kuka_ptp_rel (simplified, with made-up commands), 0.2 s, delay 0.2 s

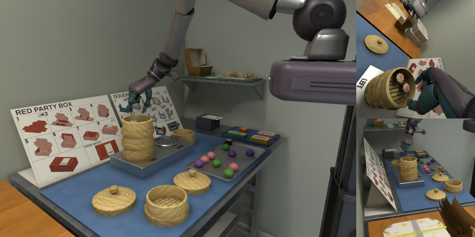R joints 0 68 -35 80 -82 -59 33, 650 -113 247, 26 -11 -96, 52 85 4, 27, tips 15 18 124, 15 76 125, 6 43 72, -10 40 64, -21 39 58. Torso joints 922. Base. Camera 145 738 471, 35 -90 -26, -93 -36 1

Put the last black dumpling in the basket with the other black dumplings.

PTP_REL {A1 2.81, A2 0.02, A3 -0.08, A4 4.50, A5 4.67, A6 1.31, A7 -3.10}
GRIP(27.6)
SET_little({little_x -0.5, little_y 0.1, little_z 1.1})
